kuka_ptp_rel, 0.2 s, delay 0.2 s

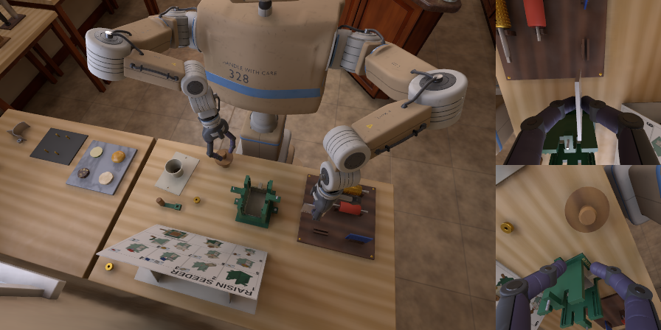R joints 114 12 -110 132 -57 -6 63, 287 -76 144, 15 21 -97, -82 57 0, 28, tips 0 -23 146, 0 22 146. L joints 115 30 -117 96 -71 20 -25, 421 255 170, 0 -4 -100, 100 1 0, 0, tips 0 9 145, 0 -6 146. Torso joints 576. Base. Camera 706 154 913, -45 -16 -88, -26 97 -4

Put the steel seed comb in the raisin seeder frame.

R: PTP_REL {A1 -0.07, A2 0.01, A3 -0.06, A4 -0.03, A5 0.02, A6 -0.07, A7 -0.06}
R: GRIP(28.4)
L: PTP_REL {A1 -0.31, A2 -4.49, A3 4.47, A4 2.60, A5 0.09, A6 -0.04, A7 8.25}
L: GRIP(0.2)
